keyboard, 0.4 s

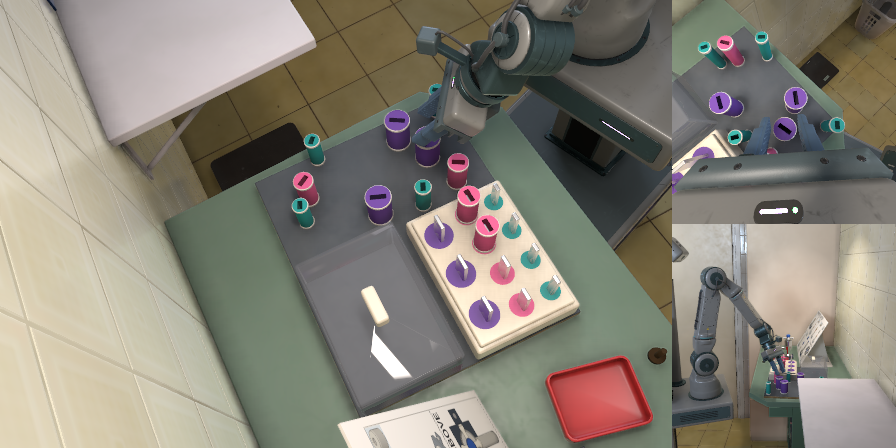R 23 770 493, -52 85 12, 22 0 98, 37. Camera 874, -12 91 41, 99 13 0

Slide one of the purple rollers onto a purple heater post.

> f3 z15
